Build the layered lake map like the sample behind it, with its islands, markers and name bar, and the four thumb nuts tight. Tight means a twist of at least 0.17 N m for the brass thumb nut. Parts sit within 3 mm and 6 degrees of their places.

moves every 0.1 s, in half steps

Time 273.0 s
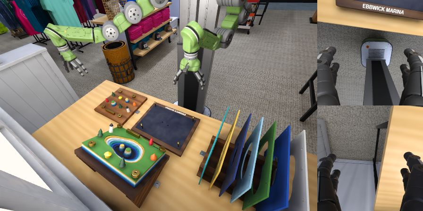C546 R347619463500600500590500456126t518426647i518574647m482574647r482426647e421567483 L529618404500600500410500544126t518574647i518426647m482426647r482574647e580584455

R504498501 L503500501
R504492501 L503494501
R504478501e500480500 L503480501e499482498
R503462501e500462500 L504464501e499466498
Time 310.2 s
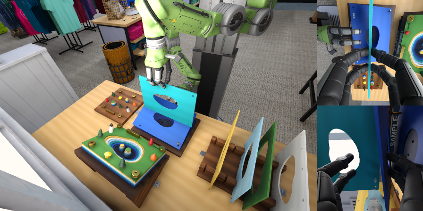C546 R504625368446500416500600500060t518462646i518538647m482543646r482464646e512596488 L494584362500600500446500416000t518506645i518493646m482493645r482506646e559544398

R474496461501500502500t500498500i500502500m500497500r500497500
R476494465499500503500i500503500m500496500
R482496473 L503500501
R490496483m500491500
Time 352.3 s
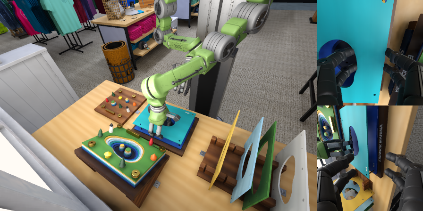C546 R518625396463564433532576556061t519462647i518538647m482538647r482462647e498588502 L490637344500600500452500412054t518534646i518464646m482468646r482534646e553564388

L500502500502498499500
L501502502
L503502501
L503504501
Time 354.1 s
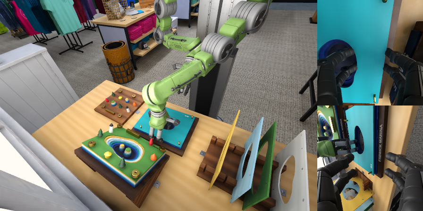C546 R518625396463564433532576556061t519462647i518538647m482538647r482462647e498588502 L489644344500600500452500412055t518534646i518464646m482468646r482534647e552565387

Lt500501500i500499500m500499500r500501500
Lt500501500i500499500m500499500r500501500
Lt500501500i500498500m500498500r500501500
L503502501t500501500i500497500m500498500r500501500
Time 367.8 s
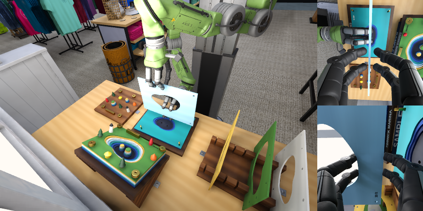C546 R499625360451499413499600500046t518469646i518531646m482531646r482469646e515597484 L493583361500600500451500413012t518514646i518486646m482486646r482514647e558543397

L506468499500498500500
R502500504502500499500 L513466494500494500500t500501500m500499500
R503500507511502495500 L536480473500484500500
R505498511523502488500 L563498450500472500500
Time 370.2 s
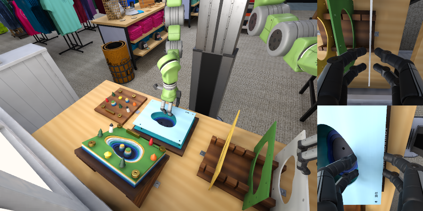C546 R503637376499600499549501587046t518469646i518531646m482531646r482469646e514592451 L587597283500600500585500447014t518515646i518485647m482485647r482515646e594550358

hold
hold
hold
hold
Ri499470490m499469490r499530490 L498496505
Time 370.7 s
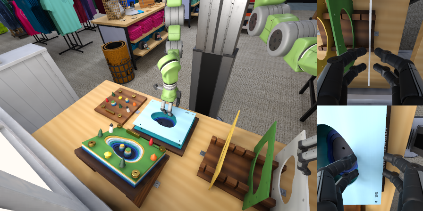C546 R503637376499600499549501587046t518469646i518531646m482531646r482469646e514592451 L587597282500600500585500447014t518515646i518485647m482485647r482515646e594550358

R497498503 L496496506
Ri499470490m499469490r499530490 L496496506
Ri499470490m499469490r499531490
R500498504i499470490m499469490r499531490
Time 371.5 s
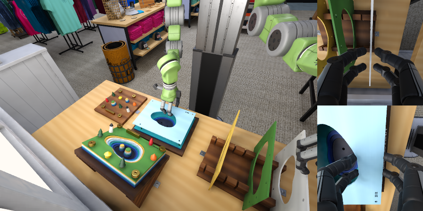C546 R503637376499600499549501587046t518469646i518531646m482531646r482469646e514592451 L586598283500600500584500446014t518515646i518485647m482485647r482515646e594550359

R499502503497500499500i499470490m499469490r499531489 L501522502
R499504503i499470490m499469490r499531489 L501530502
R499504503i499470490m499469490r499531489 L500530504
R499502503i499470490m499469490r499531489 L500522504
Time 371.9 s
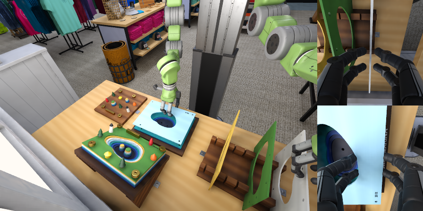C546 R503638376500600499549501587046t518469646i518531646m482531646r482469646e514592452 L587604283500600500584500447014t518515646i518485647m482485647r482515646e594553359

R499502503i499470490m499469490r499531489 L499512503
R499504503i499470490m499469490r499531489 L499504503
R499504503i499470490m499469490r499531489
R499504503i498470490m498469490r498531489
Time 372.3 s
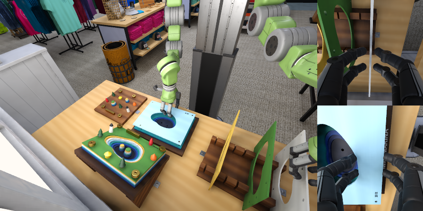C546 R503639376500600499549501587046t518469646i518531646m482531646r482469646e514592452 L586606283500600500584500447014t518515646i518485647m482485647r482515646e594554359

Ri498470490m498469490r498531489
Ri498470490m498469490r498531489
Ri498470490m498469490r498531489
Ri498470490m498469490r498531489
Ri498470490m498469490r498531489 Lt500498500i500503500m500503500r500497500
R502502504i498470490m498469490r498531489 Lt500496500i500505500m500505500r500495500
R502506504i498470490m498469490r498531489 Lt500496500
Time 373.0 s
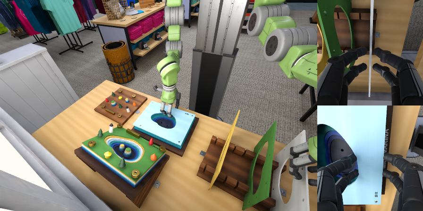C546 R503640376500600499549501587046t518469646i518531646m482531646r482469646e514592452 L587606283500600500584500447010t518513646i518487647m482487647r482513647e594554359

R499510503t501522493i498470490m498469490r498531489 Lt500496500i500505500m500505500r500495500
R499512503i498470490m498469490r498531489 Lt500496500i500505500m500505500r500495500
R499512503i498470490m498469490r498531489 Lt500496500i500505500m500505500r500495500
R501508502t500517495i499477493m499476493r499524493 Lt500496500i500501500m500501500r500500499
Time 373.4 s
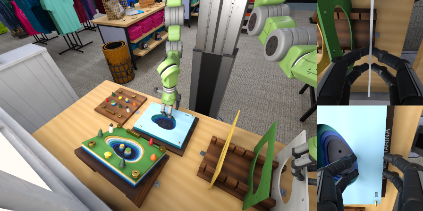C546 R503643376500600499549501587046t519469646i518531646m482531646r482469646e514593452 L587606283500600500585500447002t518509647i518492647m482491647r482509647e594554359

Rt500506499i500492499m500492499r500508499 Lt500496498i500508496m500508496r500492496
Rt500499500i500501500m500501500r500499500 Lt500488493i500520489m500520489r500480489
Rt500499500i500501500m500501500r500499500 Lt500481488i500530481m500530481r500470482
Rt500498500i500501500m500501500r500499500 Lt500479488i500531481m500531481r500469481
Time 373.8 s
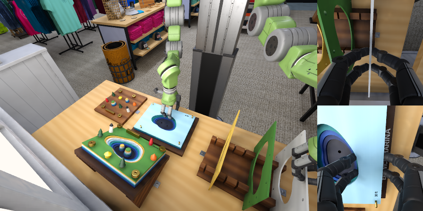C546 R503643376500600499549501587050t518467646i518533646m482533646r482467646e514593452 L587606283500600500584500447000t518507646i518493646m482493646r482507646e594554359

Rt500498500i500502500m500502500r500499500 Lt500480489m500530481
Rr500498500
R500500504
Rt500499500i500501500m500501500
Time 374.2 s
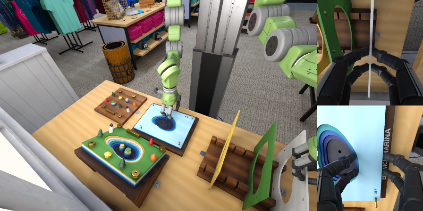C546 R503643376500600498549501587053t518465646i518534646m482535646r482465646e514593453 L587606283500600500585500447000t518507645i518493646m482493646r482507646e594554359

Ri500501500m500501500r500499500
R499498503t500499500r500499500
Ri500501500 L500494504
L500486504
R499496503 L499462503
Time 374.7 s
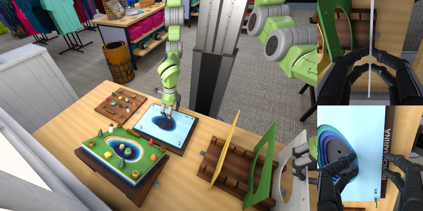C546 R503643376500600498549501587055t518464646i518535646m482535646r482465646e514593453 L587605283500600500585500447000t518507645i518493646m482493646r482507646e594554359

R499492503 L498430501
R499480503 L494390492
R499468503499500503500 L488362483
R502458504494500505500 L482350475
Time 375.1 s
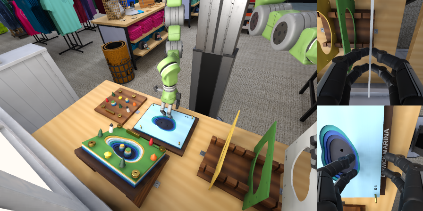C546 R503639376499600498549502587055t518464646i518535646m482535646r482464646e514592452 L585584280500600500585500447000t518507645i518493646m482493646r482507646e593541355

R503458503484500509500 L480356474
R503468501469500518500 L481372478
R505482502455500527500 L481394487498504501500
R508488503444500531500 L462434508497514499500
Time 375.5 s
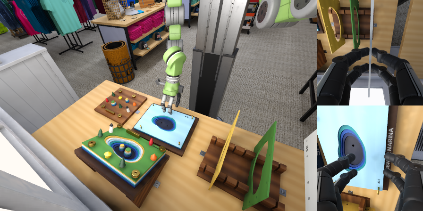C546 R503633375486596477548526584055t518464646i518535646m482535646r482464646e517595464 L581558275500600500584500446000t518507645i518493646m482493646r482507646e591518348

R507486501438500534500 L438474534497526499500
R506488499437500535500e500502570 L405494557500542500500e455514531
R505490498437500535500e480498603 L377500572500556500500
R504492498433498536500 L359502578500562500500
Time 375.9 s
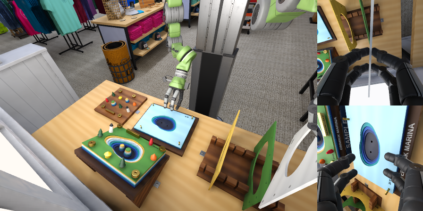C546 R504630373464571440535570562055t518464646i518535646m482535646r482464646e516596487 L563555285500600499565499424000t518507645i518493646m482493646r482507646e582518355

R505490498433498536500 L357500581502564499500
R507494497435498536500e482494528 L359500582502564499500e435502540
R509494496437498535500e485498511 L359500582500564500500e432510535
R511496495446496531500e493500499 L361500581501564502500e431506531
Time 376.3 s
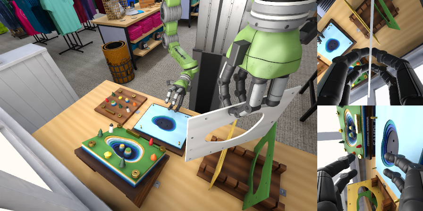C546 R504626372451526417513597522055t518464646i518535646m482535646r482464646e510595495 L532555302501600499523499403000t518507645i518493646m482493646r482507646e568519365

R509496496457498526500 L361502581503564501500
R507498497471498517500 L361504586500566500500
R504498498484498507500 L365512595500564500500
R501498502495500502500 L385534617501556502500
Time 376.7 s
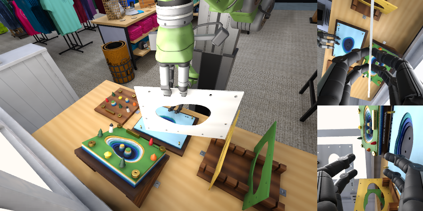C546 R506625370451500413500600500055t518464646i518535646m482535646r482464646e510596492 L502557320501600499475500403000t518507645i518493646m482493646r482507646e553519372

L413558633501548502500
L456576633501532502500
L494582619501516502500
L515584607
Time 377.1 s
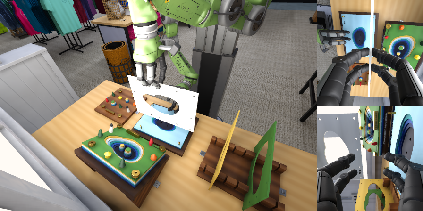C546 R505625371451500413500600500055t518464646i518535646m482535646r482464646e510596492 L490572347500600499451499413000t518507645i518493646m482493646r482507646e551534388

L523576591e540562555
R502500499 L520556564e533536540
L511532535e518518521
L506514513
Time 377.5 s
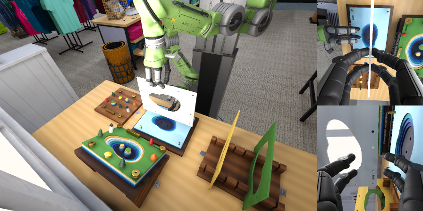C546 R506625371451500413500600500055t518464646i518535646m482535646r482464646e511596491 L493584361500600499451499413000t518507645i518493646m482493646r482507646e558544397

hold
L503498501
hold
hold
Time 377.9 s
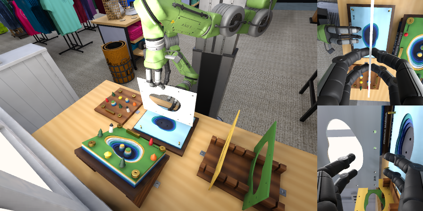C546 R505625371451500413500600500055t518464646i518535646m482535646r482464646e511596492 L493585362500600500451500413000t518507645i518493646m482493646r482507646e558544397

Lr500471482
L504498500
R504500498 L505500498
hold
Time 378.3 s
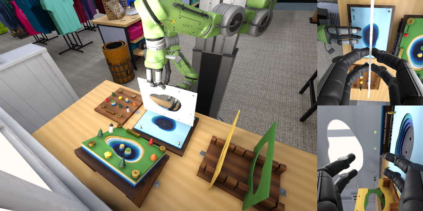C546 R506625371451500413500600500055t518464646i518535646m482535646r482464646e511596491 L494585361500600500451500413000t518507645i518493646m482493646r482507646e558544397

hold
hold
Rt500499500i500501500m500501500r500499500
R495500494
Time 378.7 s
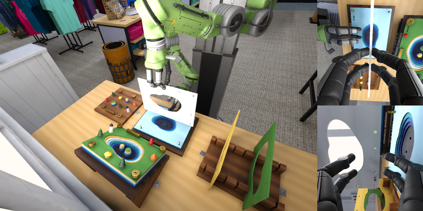C546 R506625370451500413500600500056t518464646i518536646m482536646r482464646e511596491 L494585361500600500451500413000t518507645i518493646m482493646r482507646e558544397

R487502482
R479502468
R477502462499502503500
R478502466
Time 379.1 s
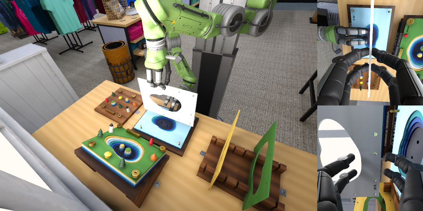C546 R501626363450499413499600499057t518463646i518536646m482536646r482464646e514597487 L494585361500600500451500413000t518507645i518493646m482493646r482507646e558544397

R484502474
R491500484
R497498493
hold
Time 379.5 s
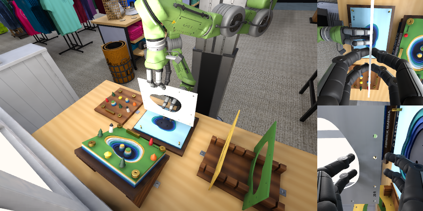C546 R499626360450499413499600499057t518463646i518536646m482536646r482464646e515597484 L494585361500600500451500413000t518507645i518493646m482493646r482507646e558544397

R503498501
Rt500502500i500498500m500498500r500503500
Rt500508500i500492500m500492500r500508500
Rt500512500i500488500m500488500r500512500
Rt500502500i500497500m500497500r500503500
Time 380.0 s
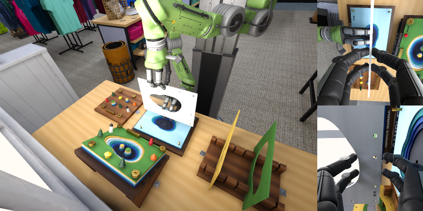C546 R499626360450499413499600499045t518470646i518530646m482530646r482469647e515597484 L494585361500600500451500413000t518507645i518493646m482493646r482507646e558544397

Rt500508498i500487497m500488497r500513497
Rt500517495i500475492m500475492r500525492
Rt500523492i500468488m500468488r500533487
Ri500470489m500470489
Rr500532488
hold
Rt500520493
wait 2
Lt500490495i500516492m500516492r500484493
Lt500499500i500501500m500501500r500499500
Lt500501500i500499500m500499500r500501500
Lt500501500i500499500m500499500r500501500
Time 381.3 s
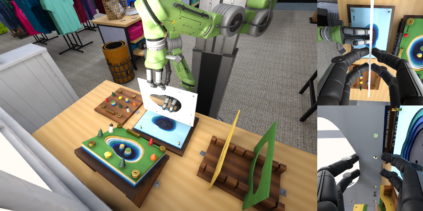C546 R499626360450499413499600499040t518472646i518528646m482528646r482471646e515597484 L494585361500600500451500413002t518509646i518491647m482491647r482509646e558544397

Lt500502499i500499499m500499499r500501499
Lt500502499i500498499m500498499r500502499
Lt500504499i500496499m500496499r500504499
Lt500502500i500497500m500497500
Lt500502501i500497501m500497501r500503501
